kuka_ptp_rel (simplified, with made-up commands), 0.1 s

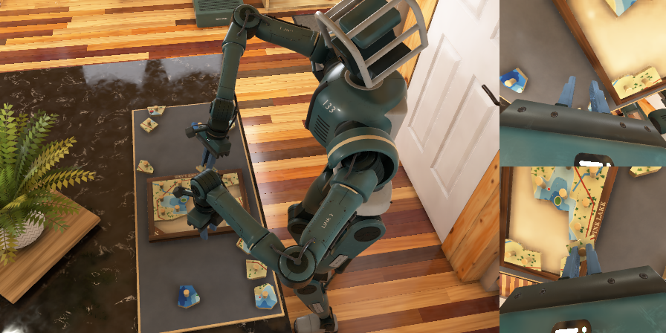R joints 106 13 -115 100 -92 55 52, 459 27 84, 24 18 -95, 59 -81 0, 13. L joints 64 55 -63 107 -103 100 10, 444 269 79, 1 1 -100, -61 -79 -1, 27. Torso joints 461. Base. Camera 363 1033 1236, -2 -66 -75, -100 1 2

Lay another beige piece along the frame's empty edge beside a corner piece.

R: PTP_REL {A1 -1.93, A2 -3.43, A3 1.87, A4 -4.08, A5 2.42, A6 -0.11, A7 -9.62}
R: GRIP(0.4)
L: PTP_REL {A1 -2.07, A2 6.03, A3 0.74, A4 3.73, A5 1.32, A6 -2.23, A7 -1.61}
SET_torso({t1 1.6})
